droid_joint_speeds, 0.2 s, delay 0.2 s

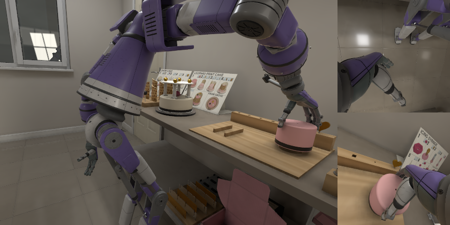R joints 122 97 -123 110 46 -44 61, 409 -495 902, 0 0 -100, 90 -43 0, 96, tips 15 -15 121, 21 112 121, 4 111 124, -13 107 121. L joints -20 18 -3 51 65 -43 -14, -192 225 534, -69 -61 -40, -40 -14 90, 96, tips 15 12 123, 21 -106 124, 4 -106 125, -13 -107 122. Torso joints 460. Base. Camera -339 -745 1079, 56 79 -24, 82 -57 6

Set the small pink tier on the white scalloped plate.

[0.04, 0.09, 0.22, 0.07, 0.21, -0.20, -0.23, 0.00, -0.003, -0.006, 0.002, 0.000, 0.000, 0.000, 0.000, 0.000, 0.000, 0.000, 0.000, 0.000, 0.00, 0.00, 0.00, 0.01, -0.01, 0.00, 0.01, 0.00, 0.000, 0.000, 0.000, 0.000, 0.000, 0.000, 0.000, 0.000, 0.000, 0.000, 0.000, 0.000, 0.000, 0.000, 0.000, 0.00]
